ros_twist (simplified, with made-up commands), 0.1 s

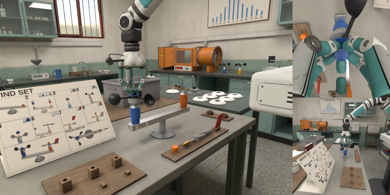R 617 192 241, 0 0 -100, 56 -83 0, 19, tips 0 -17 145, 16 -6 145, 10 14 146, -10 15 145, -17 -5 146. Base. Camera -9 616 380, 77 -60 -22, -62 -79 -3

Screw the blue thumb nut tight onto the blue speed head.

twist: {linear: {x: 0.000, y: 0.000, z: 0.000}, angular: {x: 0.01, y: 0.00, z: -1.86}}
gripper: {position: 0.004}
thumb: {thumb_x: 0.000, thumb_y: 0.000, thumb_z: 0.000}
index: {index_x: 0.000, index_y: 0.000, index_z: 0.000}
middle: {middle_x: 0.000, middle_y: 0.000, middle_z: 0.000}
ring: {ring_x: 0.000, ring_y: 0.000, ring_z: 0.000}
little: {little_x: 0.000, little_y: 0.000, little_z: 0.000}
cmd_vel: {linear: {x: 0.000, y: 0.000}, angular: {z: 0.00}}
